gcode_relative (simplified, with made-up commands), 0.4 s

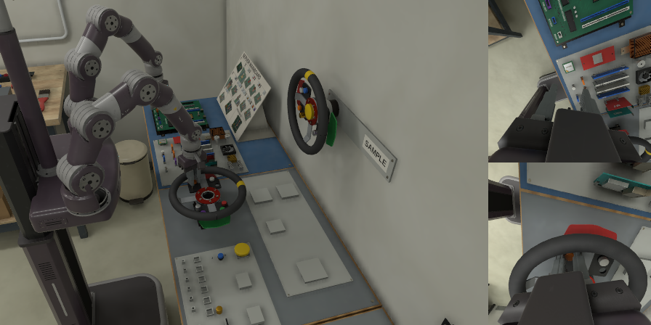R 408 -9 962, 1 1 -100, 93 38 1, 17. L 334 393 1063, 1 0 -100, 87 -50 1, 46. Base. Camera 247 -1178 1951, 23 76 -61, 96 -28 2

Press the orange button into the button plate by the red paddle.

T1 G91 G1 X1.0 Y0.2 Z0.5 A0.0 B-0.3 C0.0 S26.8
